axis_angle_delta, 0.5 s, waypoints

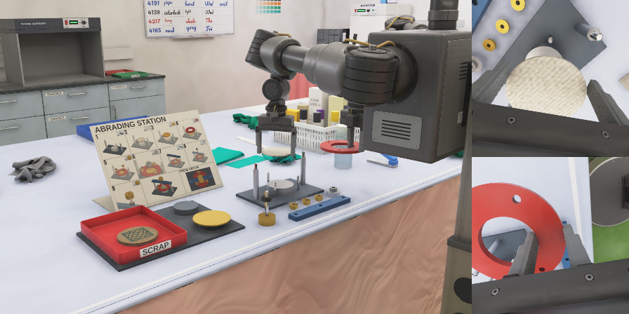R 407 -212 173, 0 0 -100, -100 6 0, 35. L 580 -9 165, 0 0 -100, 90 44 0, 105. Base. Camera -500 1137 596, 72 -64 -28, -67 -74 -2

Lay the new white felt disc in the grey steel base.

right position: 0.0 0.0 0.1; rotation: -0.06 -1.00 -0.03 0.3; gripper: 2.3
left position: -0.2 -1.0 -7.0; rotation: -0.51 -0.85 0.12 0.3; gripper: 9.2
base: 0.0 0.0 0.0
